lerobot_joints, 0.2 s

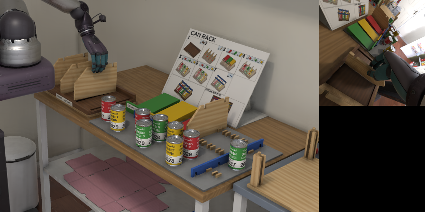R joints -76 65 -60 101 30 54 91, 458 158 959, -3 9 -100, 14 -99 -10, 3, tips 16 39 125, 21 58 125, 4 56 123, -13 55 121, -28 67 109. Torso joints 795. Base. Camera -618 -1530 1662, 59 71 -39, 78 -63 4
{"j1.pos": -75.6, "j2.pos": 65.0, "j3.pos": -60.5, "j4.pos": 100.7, "j5.pos": 29.7, "j6.pos": 54.1, "j7.pos": 90.9, "grip.pos": 3, "thumb_x.pos": 15.7, "thumb_y.pos": 39.2, "thumb_z.pos": 125.1, "index_x.pos": 21.2, "index_y.pos": 57.8, "index_z.pos": 124.8, "middle_x.pos": 3.8, "middle_y.pos": 56.0, "middle_z.pos": 123.4, "ring_x.pos": -12.5, "ring_y.pos": 55.2, "ring_z.pos": 121.3, "little_x.pos": -28.0, "little_y.pos": 66.8, "little_z.pos": 109.3, "t1.pos": 795.3, "forward.pos": 0.0, "left.pos": 0.0, "turn_left.pos": 0.0}

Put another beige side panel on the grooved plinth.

{"j1.pos": -75.3, "j2.pos": 65.6, "j3.pos": -59.9, "j4.pos": 100.6, "j5.pos": 30.1, "j6.pos": 53.5, "j7.pos": 91.0, "grip.pos": 0, "thumb_x.pos": 14.9, "thumb_y.pos": 56.3, "thumb_z.pos": 119.0, "index_x.pos": 21.0, "index_y.pos": 50.5, "index_z.pos": 122.3, "middle_x.pos": 4.4, "middle_y.pos": 48.3, "middle_z.pos": 119.4, "ring_x.pos": -12.4, "ring_y.pos": 54.1, "ring_z.pos": 120.9, "little_x.pos": -27.9, "little_y.pos": 66.7, "little_z.pos": 109.3, "t1.pos": 795.4, "forward.pos": -0.1, "left.pos": 0.1, "turn_left.pos": 0.0}
